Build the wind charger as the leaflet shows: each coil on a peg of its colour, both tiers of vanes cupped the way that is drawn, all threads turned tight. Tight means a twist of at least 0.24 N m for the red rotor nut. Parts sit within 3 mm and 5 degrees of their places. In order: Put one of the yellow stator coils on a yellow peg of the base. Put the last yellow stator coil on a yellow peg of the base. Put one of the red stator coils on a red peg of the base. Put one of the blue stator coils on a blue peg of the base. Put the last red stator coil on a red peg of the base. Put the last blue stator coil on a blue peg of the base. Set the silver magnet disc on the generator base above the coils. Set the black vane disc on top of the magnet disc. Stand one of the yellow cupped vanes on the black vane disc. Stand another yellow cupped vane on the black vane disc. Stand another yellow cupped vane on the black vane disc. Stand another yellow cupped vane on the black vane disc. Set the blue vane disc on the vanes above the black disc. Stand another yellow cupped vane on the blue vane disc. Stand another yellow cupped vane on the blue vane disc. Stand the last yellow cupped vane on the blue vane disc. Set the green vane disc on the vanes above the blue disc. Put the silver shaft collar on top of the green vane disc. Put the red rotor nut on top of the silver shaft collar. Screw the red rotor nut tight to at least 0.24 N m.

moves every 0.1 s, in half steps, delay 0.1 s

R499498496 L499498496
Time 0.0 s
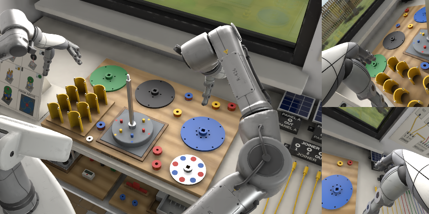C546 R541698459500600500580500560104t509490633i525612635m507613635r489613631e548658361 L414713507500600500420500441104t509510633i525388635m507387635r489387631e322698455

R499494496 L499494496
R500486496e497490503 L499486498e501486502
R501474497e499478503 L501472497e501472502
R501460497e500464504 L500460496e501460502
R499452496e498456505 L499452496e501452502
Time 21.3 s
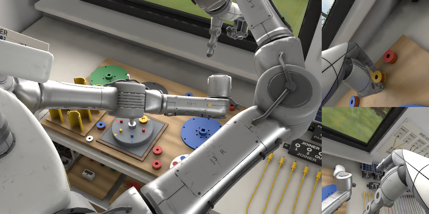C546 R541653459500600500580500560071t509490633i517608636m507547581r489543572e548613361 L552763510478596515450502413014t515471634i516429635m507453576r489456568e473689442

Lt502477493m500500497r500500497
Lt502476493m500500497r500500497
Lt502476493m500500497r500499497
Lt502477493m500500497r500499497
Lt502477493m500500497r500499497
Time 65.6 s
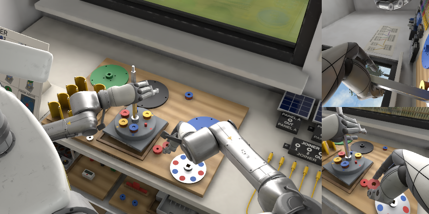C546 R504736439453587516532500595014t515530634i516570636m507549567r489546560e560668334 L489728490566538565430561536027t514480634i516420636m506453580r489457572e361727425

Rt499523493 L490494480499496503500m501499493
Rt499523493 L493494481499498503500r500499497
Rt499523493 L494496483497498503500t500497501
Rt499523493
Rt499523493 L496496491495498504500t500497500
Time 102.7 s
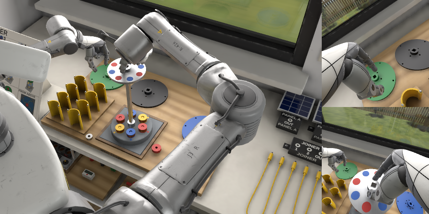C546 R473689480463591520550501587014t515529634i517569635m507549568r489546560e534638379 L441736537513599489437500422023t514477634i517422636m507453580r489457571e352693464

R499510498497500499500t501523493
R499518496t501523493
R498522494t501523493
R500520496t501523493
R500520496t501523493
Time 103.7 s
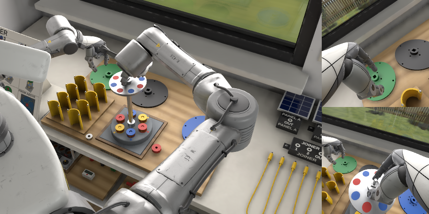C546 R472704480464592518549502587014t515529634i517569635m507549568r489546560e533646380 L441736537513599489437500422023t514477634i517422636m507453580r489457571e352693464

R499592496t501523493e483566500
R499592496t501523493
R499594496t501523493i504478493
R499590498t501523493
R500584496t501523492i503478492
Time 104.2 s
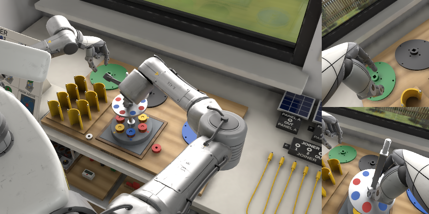C546 R472729480464592518549502587014t515529634i517569635m507549568r489546560e529661380 L441736537513599489437500422023t514477634i517422636m507453580r489457571e352693464

R499572496t501523493
R499554498t501523493
R499532498t501523493
R500514496t501523492
Rt501524492
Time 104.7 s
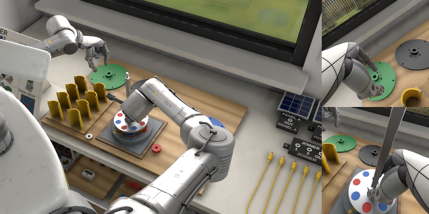C546 R472747480464592518549502587014t515528634i516568635m507549568r489546560e524671380 L441736537513599489437500422023t514477634i517422636m507453580r489457571e352693464

Rt501524492
Rt501523493
Rt501523493
Rt500512497i502489497 L517502494497506499500t500502500i500498500
Rt500501500i500500501 L546510491496514495500
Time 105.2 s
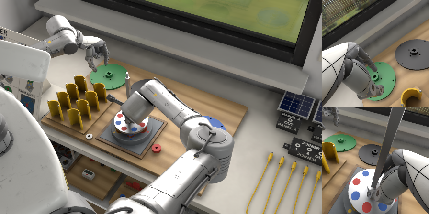C546 R472747480464592518550502587014t515528634i516568635m507549568r489546560e524672380 L441736537513598489437500423023t514477634i517422636m507453580r489457571e352693464

Rt500499500i500501500 L574520487493524492500
L593532486489530489500
R499498498t500500499i500500499 L601538484487534488500
Rt500499500i500501500 L601542484487534488500
R499496496t500496500i500505500m500500501 L600542482486534490500
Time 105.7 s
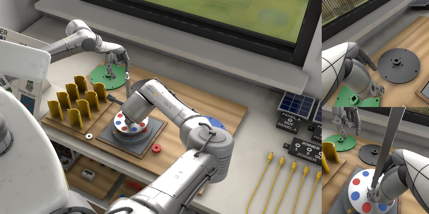C546 R473747480464592518550502587017t515526634i516570636m507549568r489546560e524671380 L462744534517596476420499440026t514478634i517420636m507453580r489457571e366695471

Rt499495500i500508500m500500502r500498505 L598544482486536490500
R500488496t500496500m500498508r500497507 L589538481486532492500
R502476495t500499500m499499509r500498508 L575532485489526493500
R517470487499498498500t500502500i500501500m499499508r500499506 L549520488494518496500
R538478475498496494500m500500505r500500504 L521508492
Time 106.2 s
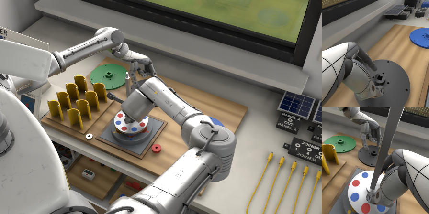C546 R473744480464592518550502587025t514521634i516578636m507547576r489544568e525670380 L485755530515591460407500464026t514478634i517420636m507453580r489457571e393697477

R561486462497494493500 L502498495
R577488456497492493500i500499500m500500502
R590490455496492491500r500500501e557480457
R593492458494492489500e550480458
R596490466494490489500e544472464
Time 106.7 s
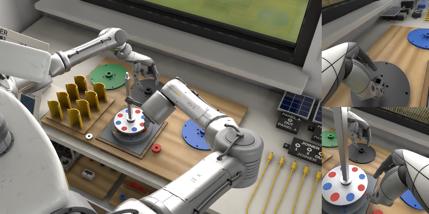C546 R492742471470594514545501589023t514523634i516578636m507547580r489544571e537664372 L486755529514591460406500466026t514478634i517420636m507453580r489457571e397697477

R597486474495488487500e536468471
R599484478494488485500
R593476476495488487500
R586476472498490488500
R569480472499494492500
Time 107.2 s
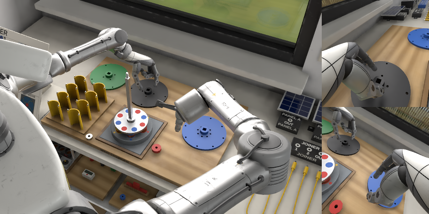C546 R517738464480598507536500593023t514523634i517578636m507547580r489544571e548656363 L486756530514591460406500466026t514478634i517420636m507453580r489457571e397697477

R544486479498496494500
R519492489
R503498497
hold
hold
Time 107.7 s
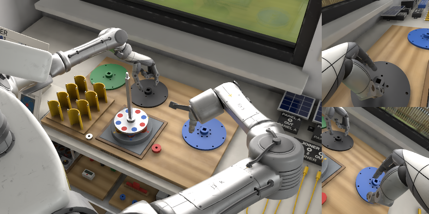C546 R525736462484598506533500594023t514523634i517578636m507547580r489544571e552653358 L486756530514591460406500466026t514478634i517420636m507453580r489457571e397697477

hold
hold
R498498494 L500494496
hold
L500496496
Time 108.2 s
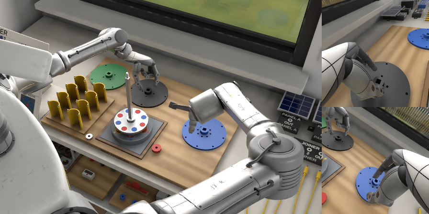C546 R525736461484598506533500594023t514523634i517578636m507547580r489544571e552653358 L486755529514591460406500466026t514478634i517420636m507453580r489457571e397697477

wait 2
L499508498t500499500i499502499
L499520498t501495500i500506499
L499526498i500505500
L499522496i500504500
L499512496t501497500i500504500
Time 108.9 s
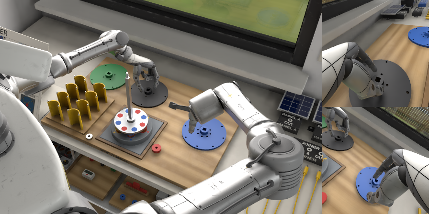C546 R525736461484598506533500594023t514523634i517578636m507547580r489544571e552653358 L486759530514591460406500466020t514475634i516424635m507453580r489457571e399698477

Lt501497500i500505500
hold
Lt500499500i500504500
Lt500497499i500503499
Lt501488498i502511497m500500498r500499498
Lt502480495i503519494m500500496r500500497
Lt502477494i503521493r500500497
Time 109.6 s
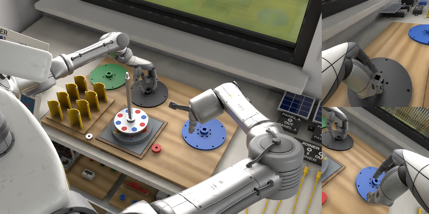C546 R525736461483598506533500594023t514523634i517578636m507547580r489544571e552653358 L486761529514591460406500466015t515472634i517430635m507453580r489457571e400698476

Lt502477493i503521492m500500497r500500497
Lt502477493m500500497r500500497
Lt501482495i502517495m500500497r500500497
L500488496t501491498i501509498m500500497r500499497
L500474496t500491498m500500497r500499497
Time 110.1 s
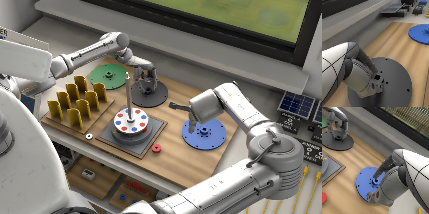C546 R525736461484598506533500594023t514523634i517578636m507547580r489544571e552653358 L486761529514591460406500466013t515471634i516431635m507452574r489457565e400698476

L499446496500502500500t501490498m500500497r500499497
L497422497t500490498m500500497r500499497
L497398493t501489497i502511497m500500497
L495388487t501487497i502514496m500499497r500499498
L494382483499502498500t501484496i502516495r500498499
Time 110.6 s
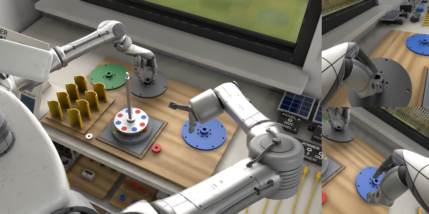C546 R525736461483598506533500594023t514523634i517578636m507547580r489544571e552653358 L486744529514591460406500467014t515471634i517430635m507452569r489455561e394695479

L492384478t501482495i502518494
L489386470498504501500t501480494i503520493
L486390463498504501500t502478493i504522492
L483390455t502478493
L483394449499504498500t502478493
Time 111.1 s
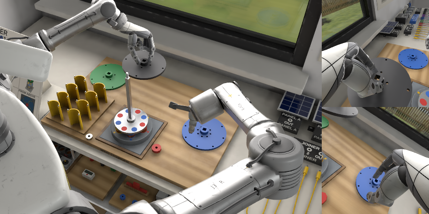C546 R525736461483598506533500594023t514523634i517578636m507547580r489544571e552653358 L483716522513591460405500469013t515471634i517431635m507451568r489453560e384686482

L481396445498506501500t501478493
L483396442498506501500t501478493
L485400437498506501500t501478493
L485408431497508499500t501478493
L482426419497508499500t501478493
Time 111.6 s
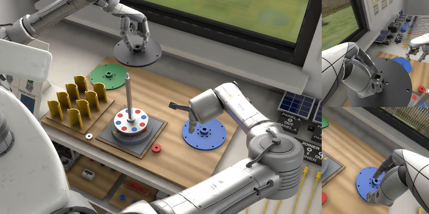C546 R525736461483598506533500594023t514523634i517578636m507547580r489544571e552653358 L479691508511591460404500473013t515470634i517431635m507451568r489453560e375676485

L479450405498508501500t501478493
L476482396498508501500t501478493
L475508400t501478493
L482528423497504499500t501478493
L489532453497504499500t501478493
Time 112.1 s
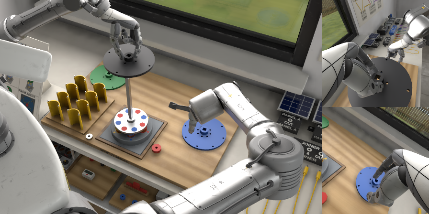C546 R525736461483598506533500594023t514523634i517578636m507547580r489544571e552653358 L473684485509591459402500478013t515470634i517431635m507451568r489453560e366674483

L495524476t501478493
Lt501478493
Lt501478493
Lt501478493
Lt501478493
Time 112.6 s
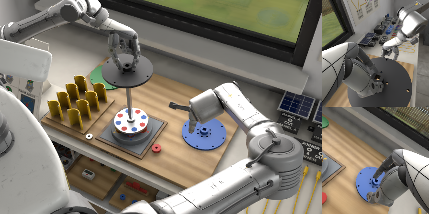C546 R525736461483598506533500594023t514523634i517578636m507547580r489544571e552653358 L473689480508590458402500479013t515470634i517431635m507451568r489453560e363677480

L497502497t501478493
L496510495501500497500t501478493
L496518495t501478493
L498522494t501478493
L499522496t501478493
L499520498t501478493
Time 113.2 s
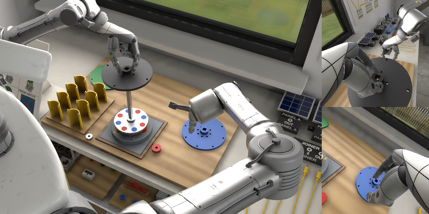C546 R525736461484598506533500594023t514523634i517578636m507547580r489544571e552653358 L472692480510590458402501479013t515470634i517431635m507451568r489453560e362679478

L499520498t501478493
L499524496t501478493
L499544496t501478493
L499566496t501478493
L499582496t501478493
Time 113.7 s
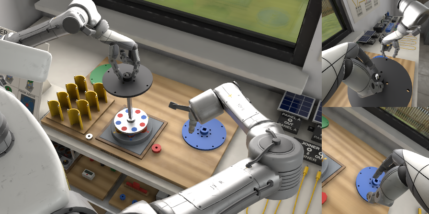C546 R525736461484598506533500594023t514523634i517578636m507547580r489544571e552653358 L472700480509590458402501480013t515470634i517431635m507451568r489453560e361683476

L501588497t501478493
L499590498t501478493
L499588496t501478493
L499588496t501478493
L499586496t501478493
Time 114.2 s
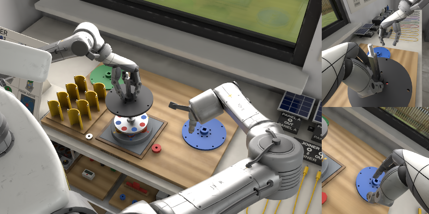C546 R525736461484598506533500594023t514523634i517578636m507547580r489544571e552653358 L472723480509590458402501480013t515470634i517431635m507451568r489453560e360693469

L499574498t501478493
L499558496t501478493
L499538496t501478493
L499520498t501478493
L499508498t501478493
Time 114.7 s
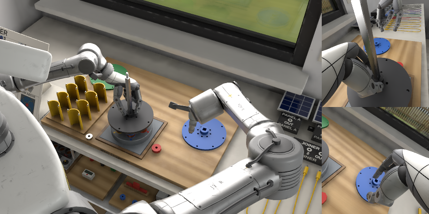C546 R525736461484598506533500594023t514523634i517578636m507547580r489544571e552653358 L472741480509590458402501480013t515470634i517431635m507451568r489453560e361701464

Lt501478493
Lt501478493
Lt501478493
R504498494 Lt501484496i502517495
R528496483 Lt500494499i500506499
R555496469 L500496496t500501500i500499500
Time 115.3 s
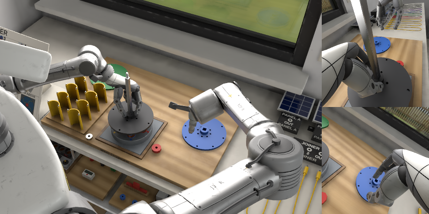C546 R525736461484598506533500594023t514523634i517578636m507547580r489544571e552653358 L472742480509590458402501480013t515470634i517430635m507451568r489453560e361701464

R565498463
R559500463 Lt500501500
R534500477500498500500 Li500499500
R511500489 Lt500502500i501497500
L497496499t499504500i500494500m500501504r500501503
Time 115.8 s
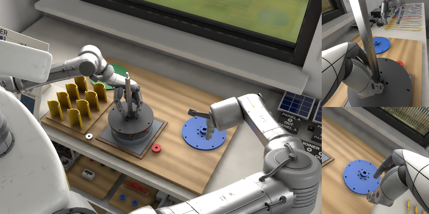C546 R538736454484598506533500594023t514523634i517578636m507547580r489544571e557653349 L472742480509590458402501480017t515473634i517428635m507451568r489453560e361701464

L497494499m500501506r500503506
L498480501503498501500t500502500m500500506r500503507
L498468505504496500500m499500507r500502507
L492460524511490502500m499500506r500501505
L485462544517484504500m500501505
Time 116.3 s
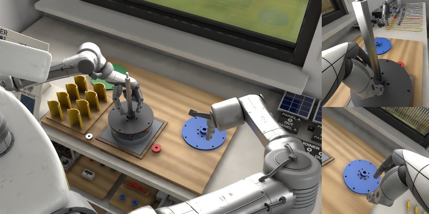C546 R538736454483598506532500595023t514523634i517578636m507547580r489544571e557653349 L472739481510591460402501478023t514476634i517423635m507452575r489456568e360700464

L476462560524478506500m500500502r500500502e487486505
L468466563526476507500m500500502
L458478559527474509500
L449492553527474509500
L439508548528474511500
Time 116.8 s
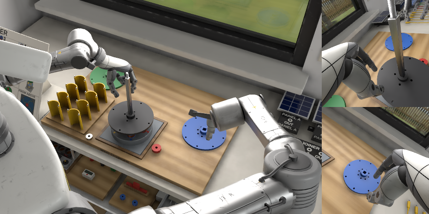C546 R538736454483598506532500595023t514523634i517578636m507547580r489544571e557653349 L465731496510597480408501461023t514476634i517422635m507453580r489457571e355696465

L437516547526474514500
L442516550525472514500
L449510553525472516500
L458512552525474516500
L467516549523474517500
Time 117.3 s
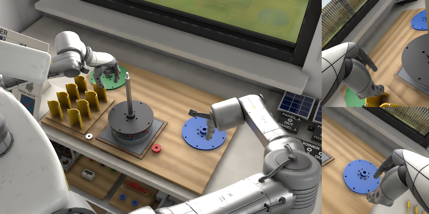C546 R538736454484598506532500595023t514523634i517578636m507547580r489544571e557653349 L450734511501600503420503441023t514476634i517422635m507453580r489457571e349697459

L477524534519478516500
L486528520516482513500
L492520507510490509500
hold
L499498498
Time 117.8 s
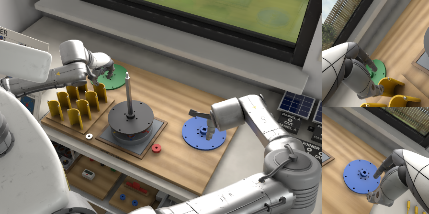C546 R538736454483598506532500595023t514523634i517578636m507547580r489544571e557653349 L444740520488598517431504428023t514476634i517422635m507453580r489457571e353702457

hold
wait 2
L501500497
L499500498
hold
L499498498
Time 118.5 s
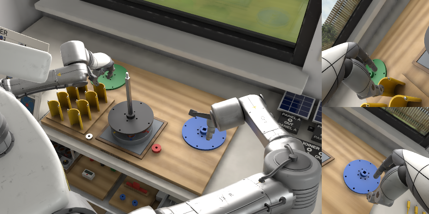C546 R538736454483598506532500595023t514523634i517578636m507547580r489544571e557653349 L444740520487598517431504428023t514476634i517422635m507453580r489457571e353702457

hold
hold
L500510496500502500500t500497500i499503500
L500524496t501495500i500505500
L499534496499502498500
L499532498t501496500i500505500
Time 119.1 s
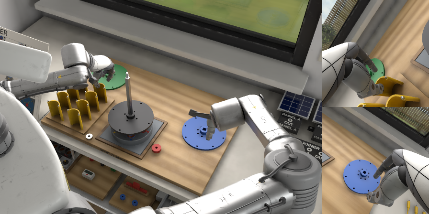C546 R538736454484598506532500595023t514523634i517578636m507547580r489544571e557653349 L445744520488598517430503429018t515473634i517425636m507453580r489457571e353703457

L499520498t501496500i500505500
Li500505500
L499500496t501496500i500505500
L499498496i500505500
Lt500497500i500506500
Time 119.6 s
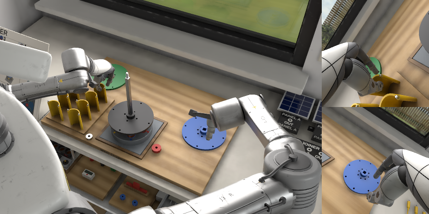C546 R538736454483598506532500595023t514523634i517578636m507547580r489544571e557653349 L445748520488598517430504429009t516468634i517432636m507453580r489457571e353705455

Lt500496500i500506500
Li501506500
Lt501496500i501506500
Lt501496500i501506500
Lt501496500i501505499
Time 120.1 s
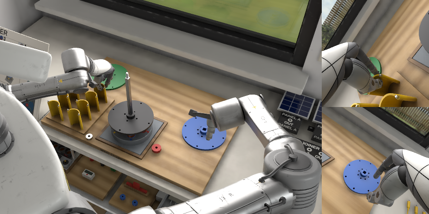C546 R538736454483598506532500595023t514523634i517578636m507547580r489544571e557653349 L444748520488598517430504429000t516463634i518441636m507453580r489457571e353705455

Lt500496500i500504499
Lt500498500i500501499
Lt500496499i500505499m500500499r500500499
Lt501492497i502511496m500500497r500500497
Lt501488496i503515495
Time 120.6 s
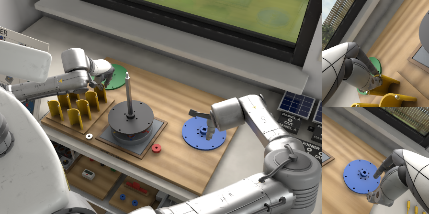C546 R538736454483598506532500595023t514523634i517578636m507547580r489544571e557653349 L444748520488598517430504429000t517460634i518444636m507453580r489457571e353705455

Lt501489496m500500497r500500497
L499490498t501488496m500500497r500500497
L501478497t501488496m500500497r500500497
L503458497t501488496m500500497r500500497
L507442495t501487496i500512495m500500497r500499497
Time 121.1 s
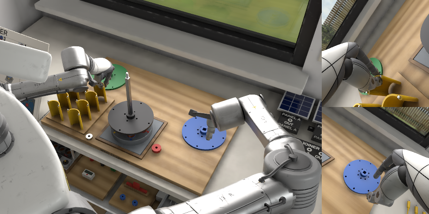C546 R538736454483598506532500595023t514523634i517578636m507547580r489544571e557653349 L445745520488598517430504429000t517460634i520446635m507453575r489456566e353705455

L520422490
L539412485t502487496m500500497r500499497
L561414479
L576426474t501487496m500500497r500499498
L585442466501498502500
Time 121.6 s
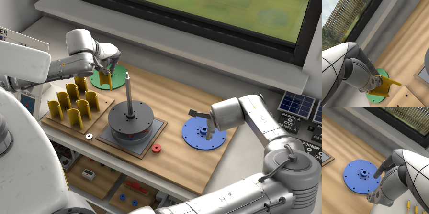C546 R538736454484598506532500595023t514523634i517578636m507547580r489544571e557653349 L454726518489598517430504429000t517460634i518446635m507453571r489455562e359700463

L591454457t501488496m500499498r500499499
L594468448500498500500
L591480442t501488496m500499498r500499499
L586492433t501487496
L579500426t501487496
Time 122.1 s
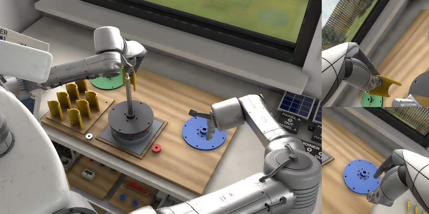C546 R538736454484598506532500595023t514523634i517578636m507547580r489544571e557653349 L477718506488598517431504428000t517460634i518446635m507451568r489454560e382702471

L566512415497498499500t501487496
L552520410497496499500t501487496
L522526406t501488495
L496530410500496500500t501488495
L481530432498496501500t501488496e494526472
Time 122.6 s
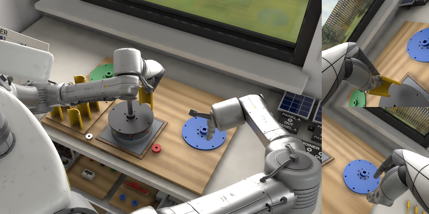C546 R538736454483598506532500595023t514523634i517578636m507547580r489544571e557653349 L490722484488598516432504427000t517459634i518446635m507451567r489453560e399711466

L480526458t501487496i502511496e487514483
L487516483t501487496
hold
Lt501488496
Lt501488496
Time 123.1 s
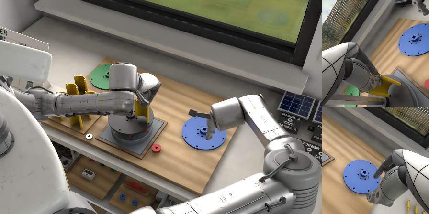C546 R538736454483598506532500595023t514523634i517578636m507547580r489544571e557653349 L487727477487598515433503426000t517459634i518445635m507451567r489453560e397715461

L499496496502498499500t501488496
L497498497504492499500t501488496
L497500497507486495500t501488496
L499502496t501488496
L499502496504496499500t501488496
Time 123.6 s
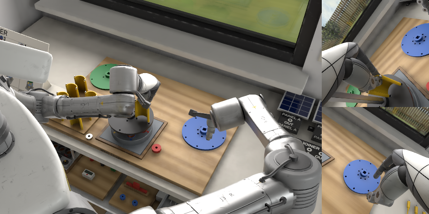C546 R538736454484598506532500595023t514523634i517578636m507547580r489544571e557653349 L486727477488598517438506422000t517459634i518445635m507451567r489453560e397716460

L499504498t501488496
L499506498t501488496
L499508498t501488496
L499506496t501488496
L500504496t501488496
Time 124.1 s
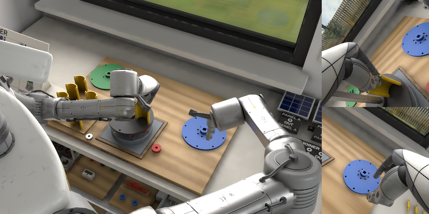C546 R538736454484598506532500595023t514523634i517578636m507547580r489544571e557653349 L486729477488598518439507421000t517459634i518445635m507451567r489453560e397717459

Lt501488496
Lt501488496
Lt501488496
Lt501490497i502510497
Lt500496499i500504499
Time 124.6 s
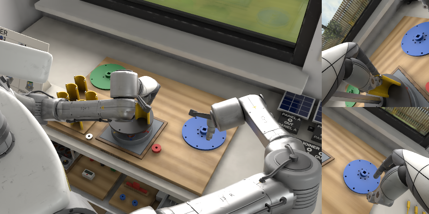C546 R538736454483598506532500595023t514523634i517578636m507547580r489544571e557653349 L487730477488598518439507421000t517459634i518445635m507451567r489453560e396717459

L499496498t500501500i500499500
hold
Li500498500
Lt500500499i499497500
Lt500501499i499495500
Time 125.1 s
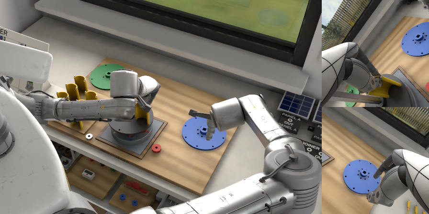C546 R538736454483598506532500595023t514523634i517578636m507547580r489544571e557653349 L487730477488598518439507421000t516462634i518446635m507451567r489453560e397717459

Lt499505499i498484501m500501503r500501503
L499494498t498509500i497477500m500501506r500502506
L499476498t499508500i498484498m500501506r500503507
L499456498t499503501i499496499r500502507
L499446503500504500500t500499500m500502505r500501505
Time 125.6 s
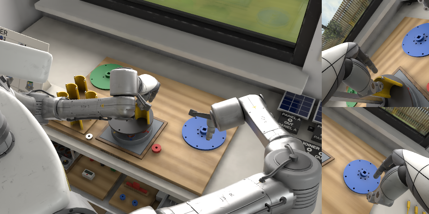C546 R538736454484598506532500595023t514523634i517578636m507547580r489544571e557653349 L487727477489598518439507421015t515471634i516427635m507453573r489456566e397716459

L500446511500508500500t500497501i500504501
L500460540500510500500t500497500m500501504r500500502
L500478573499512503500i500502500m500500502
L489496596499512503500m500499502e459460539
L476504601500512500500
